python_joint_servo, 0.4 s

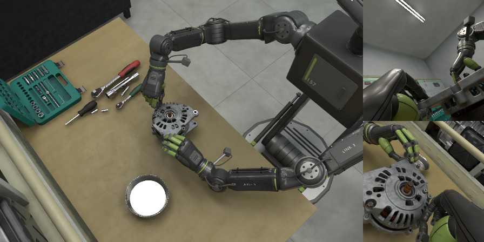R joints 21 53 3 95 74 -80 -19, 488 -397 850, 2 12 -99, 90 44 7, 0, tips 18 39 105, 19 54 107, 7 43 70, -10 41 62, -22 39 57. L joints 64 -8 -95 35 40 49 37, 560 -247 875, 23 -92 -31, -10 29 -95, 10, tips 14 -32 123, 18 -56 124, 4 -58 124, -12 -54 121, -28 -56 109. Torso joints 329. Camera 855 181 1968, -30 -37 -88, -76 65 -1
right.servo_j([0.374, 0.923, 0.049, 1.659, 1.289, -1.396, -0.325])
right.gripper.move(0.000)
right.move_thumb(0.018, 0.039, 0.105)
right.move_index(0.019, 0.054, 0.107)
right.move_middle(0.007, 0.043, 0.070)
right.move_ring(-0.010, 0.041, 0.062)
right.move_little(-0.022, 0.039, 0.057)
left.servo_j([1.118, -0.142, -1.665, 0.610, 0.696, 0.860, 0.638])
left.gripper.move(0.010)
left.move_thumb(0.014, -0.032, 0.123)
left.move_index(0.018, -0.056, 0.124)
left.move_middle(0.004, -0.058, 0.124)
left.move_ring(-0.012, -0.054, 0.121)
left.move_little(-0.028, -0.056, 0.109)
torso.move(0.329)

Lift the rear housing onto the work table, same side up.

right.servo_j([0.371, 0.923, 0.050, 1.660, 1.290, -1.398, -0.325])
right.gripper.move(0.006)
right.move_thumb(0.017, 0.030, 0.107)
right.move_index(0.018, 0.063, 0.108)
right.move_middle(0.007, 0.043, 0.072)
right.move_ring(-0.010, 0.041, 0.064)
right.move_little(-0.021, 0.039, 0.059)
left.servo_j([1.122, -0.134, -1.663, 0.622, 0.699, 0.855, 0.638])
left.gripper.move(0.000)
left.move_thumb(0.018, -0.064, 0.108)
left.move_index(0.020, -0.038, 0.117)
left.move_middle(0.005, -0.048, 0.120)
left.move_little(-0.028, -0.056, 0.110)
